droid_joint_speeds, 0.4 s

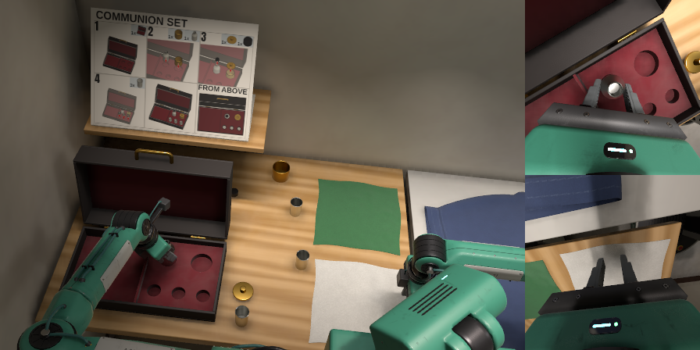R joints 81 34 -95 119 -101 85 -4, 459 -89 58, 0 0 -100, -100 0 0, 30. L joints 2 89 -15 100 100 -57 -34, 515 548 67, 31 -26 -91, -64 -77 0, 42. Torso joints 596. Base. Camera -321 285 1355, 66 2 -75, 9 -99 6

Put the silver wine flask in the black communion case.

[0.00, 0.00, 0.00, 0.00, 0.00, 0.00, 0.00, 0.73, 0.00, -0.07, -0.01, -0.03, -0.07, 0.00, -0.01, 0.71, 0.000, 0.000, 0.000, 0.000]
